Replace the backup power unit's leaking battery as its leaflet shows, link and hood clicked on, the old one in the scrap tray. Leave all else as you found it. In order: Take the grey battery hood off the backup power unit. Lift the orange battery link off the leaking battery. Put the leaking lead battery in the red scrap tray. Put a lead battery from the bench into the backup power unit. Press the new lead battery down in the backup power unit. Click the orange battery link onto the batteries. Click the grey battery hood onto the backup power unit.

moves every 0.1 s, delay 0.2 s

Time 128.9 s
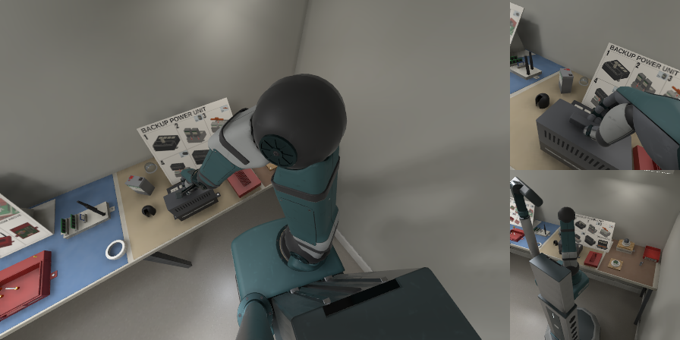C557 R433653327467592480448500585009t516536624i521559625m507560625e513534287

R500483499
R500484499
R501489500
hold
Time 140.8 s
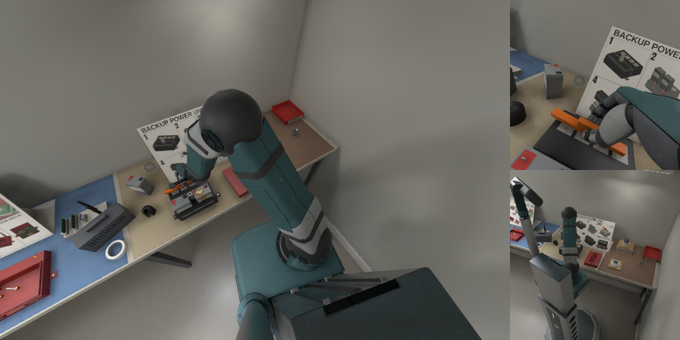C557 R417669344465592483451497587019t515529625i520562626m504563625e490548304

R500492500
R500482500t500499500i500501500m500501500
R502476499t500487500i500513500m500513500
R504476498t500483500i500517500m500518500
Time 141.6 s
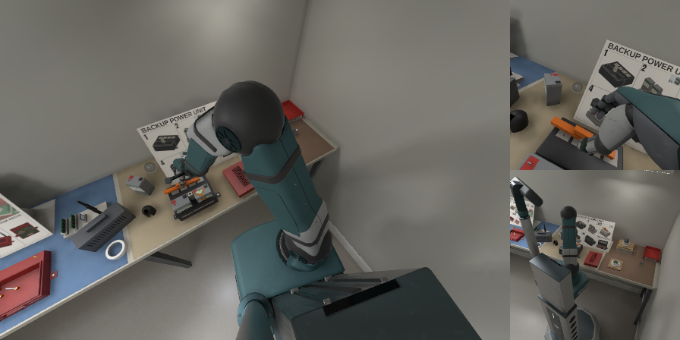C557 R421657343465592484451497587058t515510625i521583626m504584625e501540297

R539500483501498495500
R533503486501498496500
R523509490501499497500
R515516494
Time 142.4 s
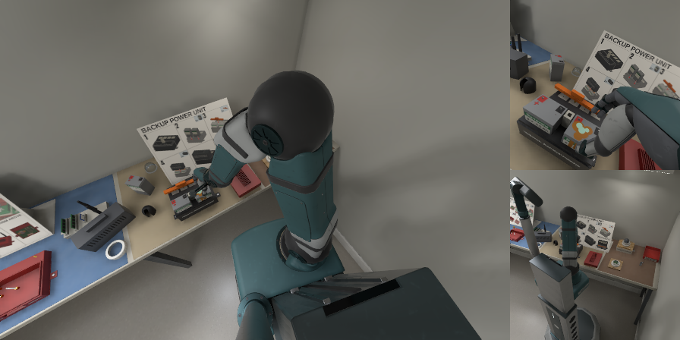C557 R442663333474595485448499585061t515509625i521584626m504585625e506537295

R500510500500500500500t500504500i500495500m500495500
Rt500504500
hold
R501500500t500506500
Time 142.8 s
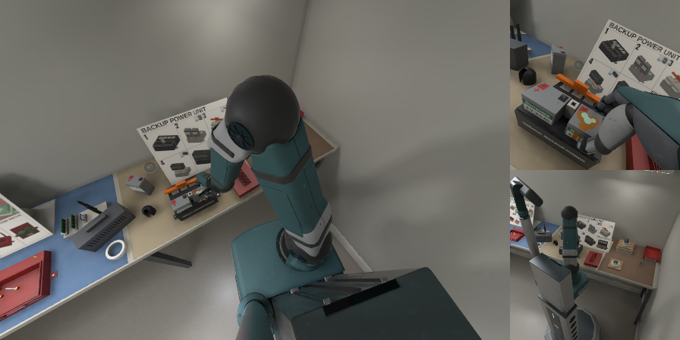C557 R443670333474595485448500585047t515514625i521576626m504576625e502540298

Rt500507499i500494499m500497499
Rt501518496i499486497m500493498
R500500500t502529492i499479495m501489497
Rt502530491i499478494
Rt502531491i499477494m500489497
hold
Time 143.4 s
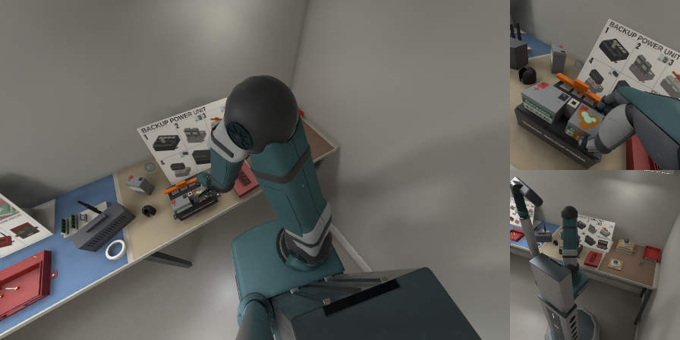C557 R443670333475595484448500585041t516519624i521575625m504575625e501540298

hold
hold
R500490500
R500480500
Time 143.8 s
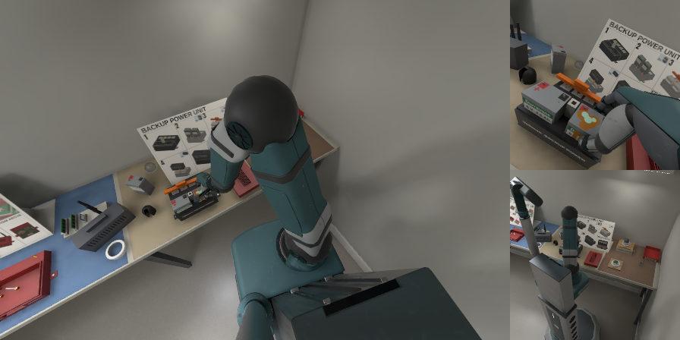C557 R443670333474595484448500585041t515519624i521574625m504575625e501540298

R500467500
R501455500
R501449500
R501449500
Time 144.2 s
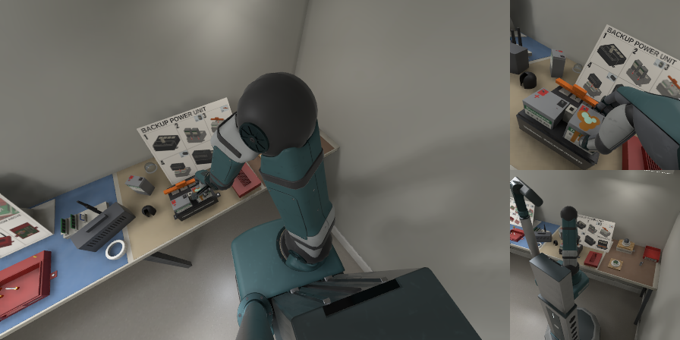C557 R443663333475595484448500585041t515519624i520574625m503575625e508536293

R502458502500501500500
R504469505500502500500
R510482510500504500500
R517491517500506500500
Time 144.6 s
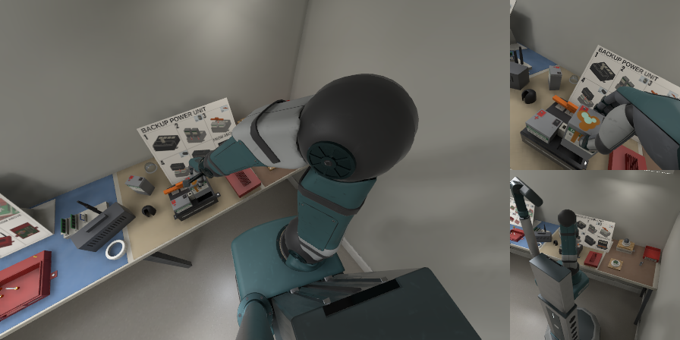C557 R443643334474595485448500586041t514519624i520574625m503575625e524531282

R524496525500509500500
R529498532501511500500
R534499536501513500500
R538500538501514500500
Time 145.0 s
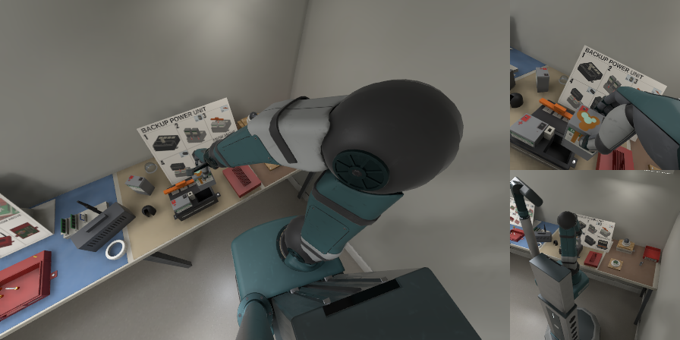C557 R451638343473595488459500591041t514519624i520574625m503575625e529531279

R541500537501515500500
R543500535501515500500
R541500534501514500500
R539500534501513500500
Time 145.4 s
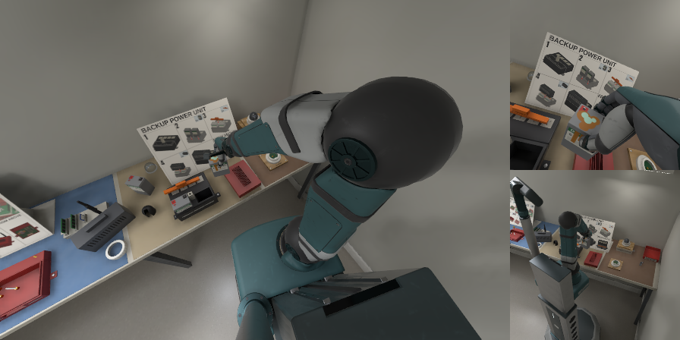C557 R465639356470595493476499597041t514519624i520574625m503575625e529531280

R539500536501513500500
R540499537501513500500
R542499538501512499500
R542500538501512499500
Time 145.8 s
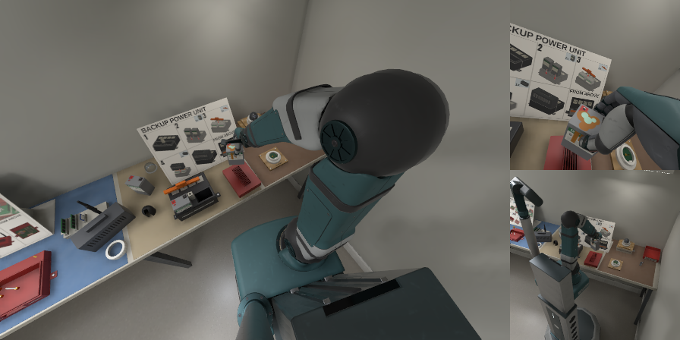C557 R481640371469595500496499600041t514519624i520574625m503575625e529531284

R542500538501512500500
R542500538501512500500
R542500538501511500500
R542499538501510500500
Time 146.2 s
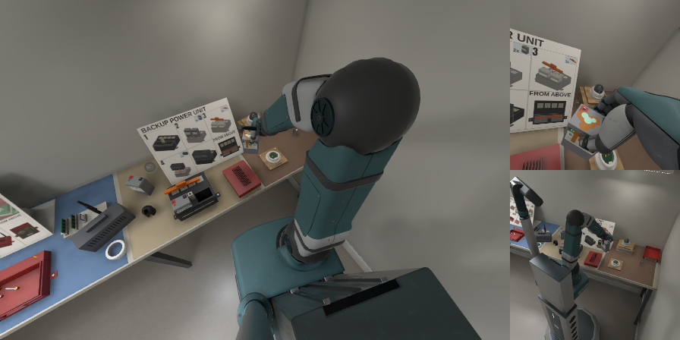C557 R500641390470595507516498599041t514519624i520574625m503575625e529533295

R542499538501509500500
R541499538501509500500
R539500539501508500500
R538500540502507500500
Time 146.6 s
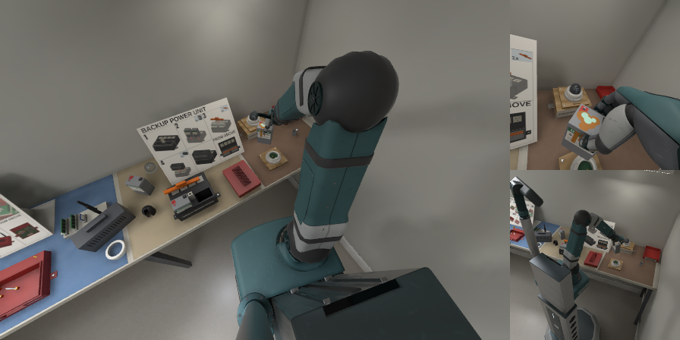C557 R517641406471595511531498595041t514519624i520574625m503575625e531536306

R535499542502506500500
R532499545501506500500
R529499547501505500500
R526499548501504500500
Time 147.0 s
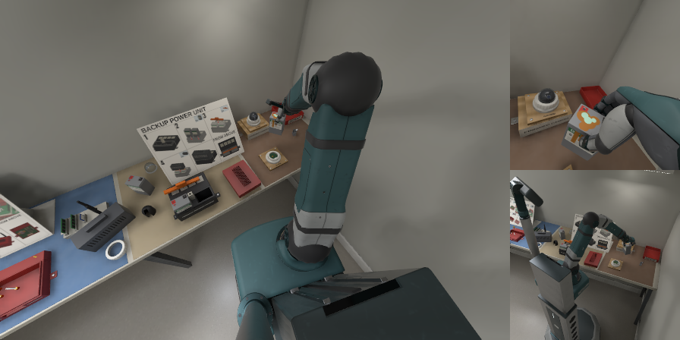C557 R531642424473595515540497591041t514519624i520574625m503575625e535543319

R522499548
R519499550502502499500
R518499551502502500500
R517499551
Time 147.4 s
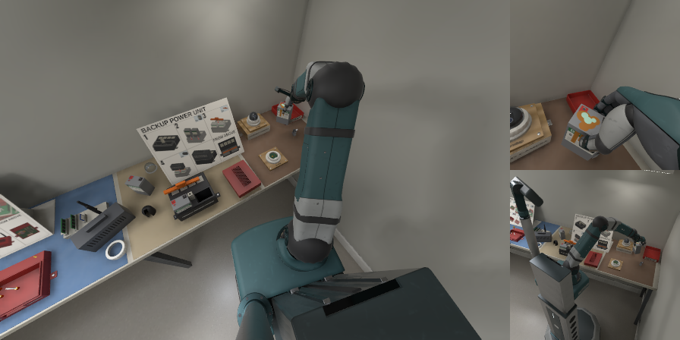C557 R541643443474595516545497589041t514519624i520574625m503575625e538551330

R516499550502501500500t505531491i500478495m501489498
R514501548502501500500
R512507540
R510515531501501500500
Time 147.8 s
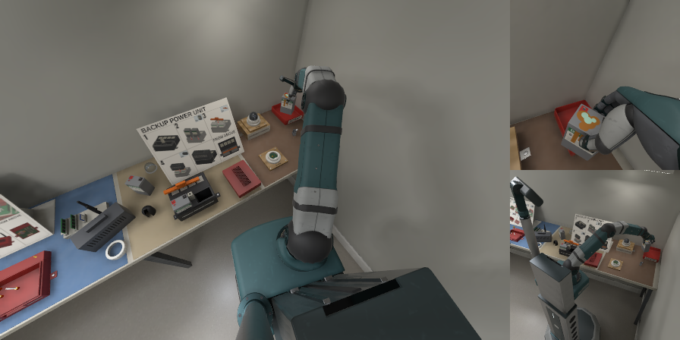C557 R548643465474595518547496588041t514519624i521574625m503575625e541568345

R506522520
R503526511
R501522505
R500514502
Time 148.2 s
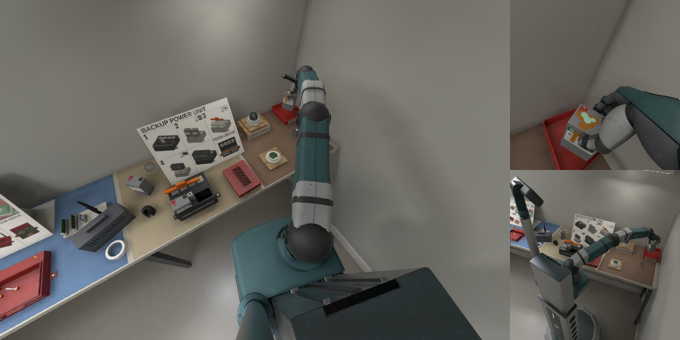C557 R552652479475595518548496587041t516518625i521574626m504575626e543594356

R500505500
R500500499501500500500
R500497499
hold
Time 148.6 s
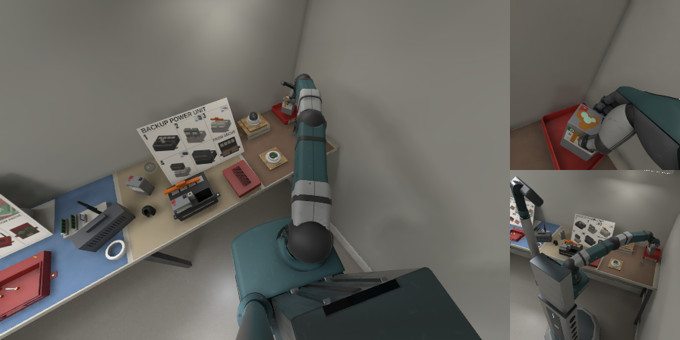C557 R553659481475595519548496587041t516518625i521574626m504575626e544598357

hold
hold
R499496499
hold
hold
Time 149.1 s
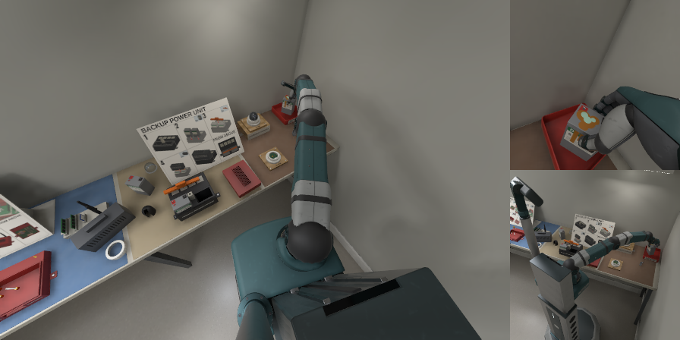C557 R553659481475595519548495587041t516518625i521574626m504575626e544597357

hold
R500507499
R500516499500501501500
R500519499
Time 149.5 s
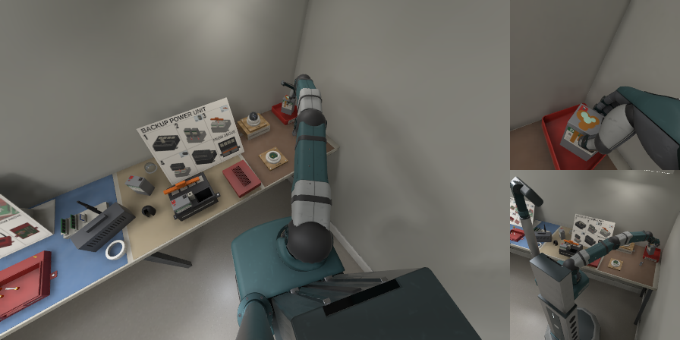C557 R552659481475595519548495587041t516518625i521574626m504575626e544597357

R500514500501501501500
R500510499
R500509499t502524494i500484496m500492498
R500505500t500508499i500494499m500497499
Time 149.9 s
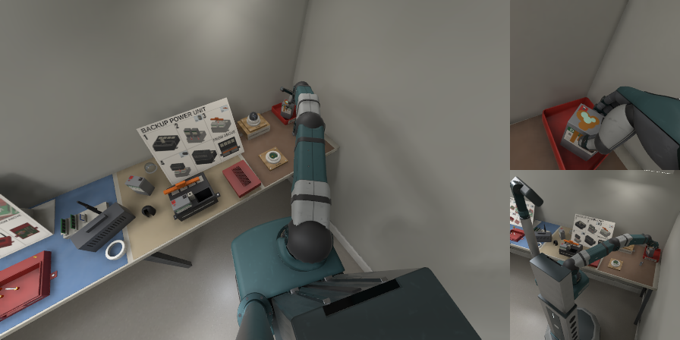C557 R552668480474594520550496587041t516518625i521574626m504575626e544601358

R500501499t500499500i500501500m500501500
Rt500497500i500503500m500503500
Rt500496500i500505500m500505500
Rt500489499i500511499m500512499
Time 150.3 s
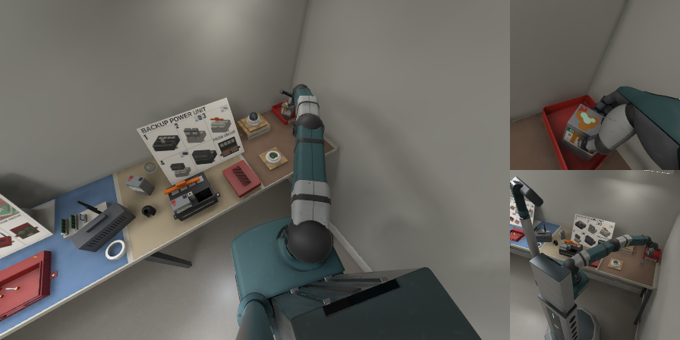C557 R552670481474594520550495587045t515516625i521576626m504576626e544602358

Rt500492500i499510499m500512499
Rt500496499i499506499m500506499
Rt500501500i499500500m500499500
R500501500t500501500i500498500m500496500
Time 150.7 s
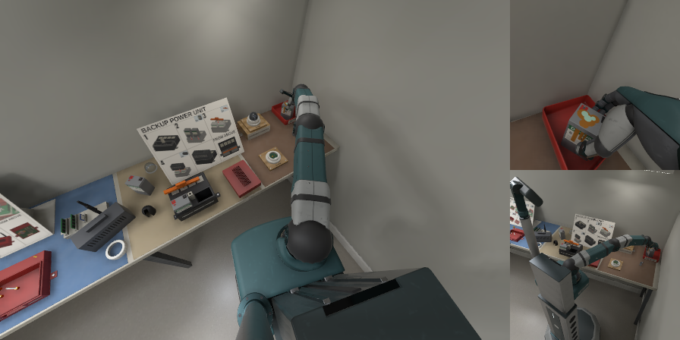C557 R552669481474594520550495587065t515508624i521587625m504588625e544602358

R500502500
hold
hold
hold
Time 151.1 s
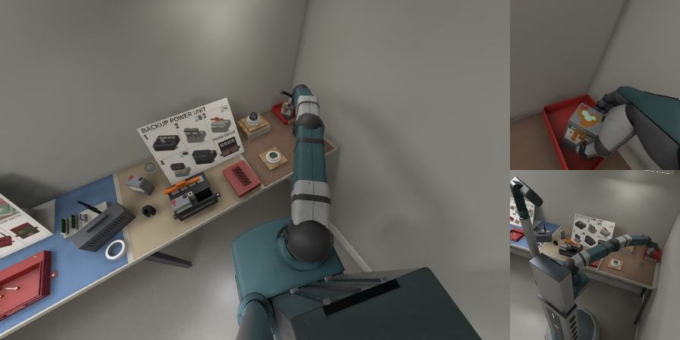C557 R552670481474594520550495587062t515509624i521585625m504585625e544602358

R500487500
R500474500
R499464499
R498461497
R494466492499500501500
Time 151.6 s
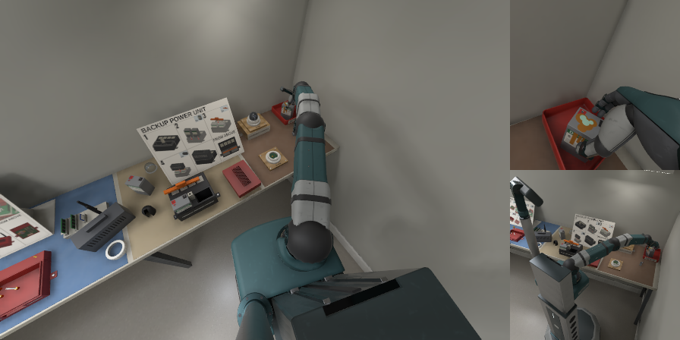C557 R552663481474594520550495587062t515509624i521585625m504585625e544597357

R489474486t500494500i500505500m500506500
R482485478498500502500t500490500i500509500m500510500
R476493470497500503500
R471498464497500504500t500495500
